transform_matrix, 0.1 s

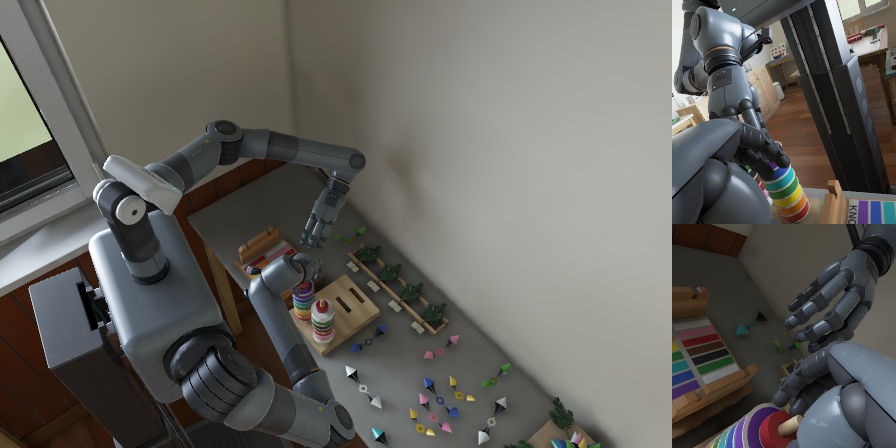R 378 108 196, 0 -1 -100, 79 61 0, 43, tips 16 17 123, 26 76 124, 6 77 124, -15 77 121. L 473 235 209, -39 -1 -92, 63 72 -28, 78, tips 16 1 123, 28 -94 124, 6 -94 125, -17 -94 121. Camera 68 -662 1479, 29 55 -78, 88 -48 -1
right matrix: -0.614 0.789 0.004 0.378 0.789 0.614 -0.009 0.108 -0.009 -0.002 -1.000 0.196; gripper: 0.043; thumb: 0.016 0.017 0.123; index: 0.026 0.076 0.124; middle: 0.006 0.077 0.124; ring: -0.015 0.077 0.121
left matrix: -0.666 0.634 -0.392 0.473 0.692 0.722 -0.008 0.235 0.278 -0.276 -0.920 0.209; gripper: 0.078; thumb: 0.016 0.001 0.123; index: 0.028 -0.094 0.124; middle: 0.006 -0.094 0.125; ring: -0.017 -0.094 0.121

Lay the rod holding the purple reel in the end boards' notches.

right matrix: -0.730 0.683 0.001 0.378 0.683 0.730 -0.002 0.108 -0.003 -0.001 -1.000 0.196; thumb: 0.017 0.016 0.123; index: 0.026 0.077 0.124; middle: 0.006 0.078 0.124; ring: -0.015 0.076 0.121
left matrix: -0.726 0.511 -0.460 0.478 0.593 0.804 -0.043 0.223 0.348 -0.304 -0.887 0.201; index: 0.027 -0.094 0.124; middle: 0.006 -0.094 0.124
